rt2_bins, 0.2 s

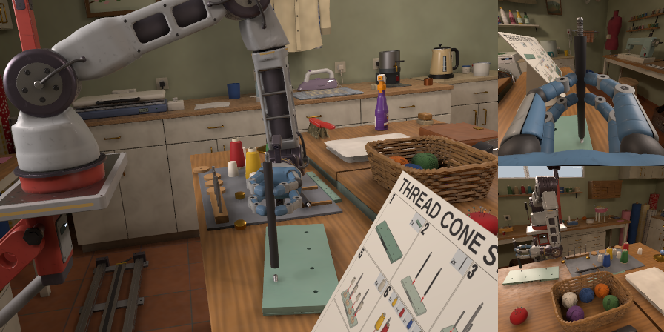R 609 -181 173, -32 -95 0, -95 32 1, 8, tips 19 -12 146, 18 12 145, -18 12 146, -18 -12 145. Base. Camera 487 -947 458, 11 96 -27, 99 -14 -8

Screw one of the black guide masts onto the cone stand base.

0 128 127 125 128 128 128 255 128 128 128 128 128 128 128 128 128 128 128 128 128 128 128
